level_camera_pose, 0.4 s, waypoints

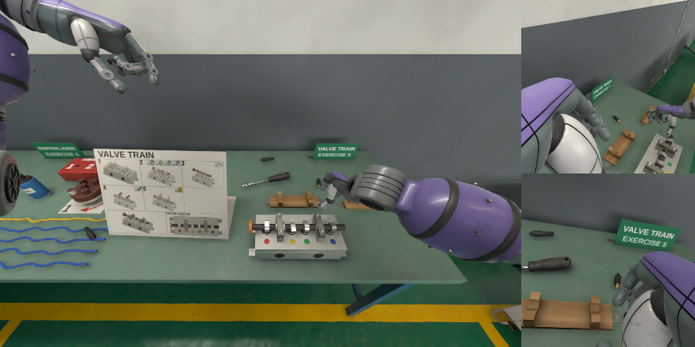R 185 416 349, -31 94 13, 36 -1 93, 24, tips 17 20 107, 16 76 108, 6 43 74, -10 40 66. L -224 88 345, 49 77 -40, -64 0 -77, 25, tips 15 -19 125, 15 -75 125, 6 -43 74, -10 -40 66. Base. Head 0 42. Camera 576, 0 67 74, 100 0 0
R546604337469594513536499593024t500500500i500500500m500500500r500500500 L444522336549577460436500423025t500500500i500500500m500500500r500500500 B500500500 E500500

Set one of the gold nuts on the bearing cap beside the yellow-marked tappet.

R571612350494599511572497569020t499500499i501492500r500501500 L444522336549577459436500423025 E497496
